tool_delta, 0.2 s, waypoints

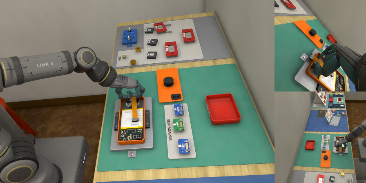R -97 573 550, 3 100 0, 100 -3 -3, 12, tips 14 22 91, 14 57 92, 5 36 62. Camera 611, -10 70 71, 99 14 0

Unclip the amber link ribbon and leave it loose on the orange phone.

R499500499500500500501t500500501i500500500m500500500
